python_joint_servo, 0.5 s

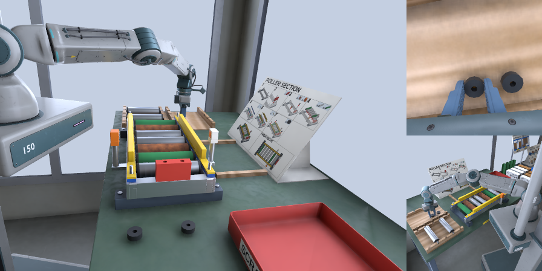R joints -43 83 53 45 -57 70 -117, 401 611 16, -1 1 -100, 29 -96 -1, 29. Torso joints 571. Base. Camera 601 -544 367, -7 94 -34, 99 11 9
arm.servo_j([-0.759, 1.448, 0.920, 0.789, -0.991, 1.219, -2.040])
arm.gripper.move(0.029)
torso.move(0.571)
base.move(0.000, 0.000, 0.000)

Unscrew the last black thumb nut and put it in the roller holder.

arm.servo_j([-0.757, 1.443, 0.921, 0.794, -0.990, 1.221, -2.038])
arm.gripper.move(0.047)
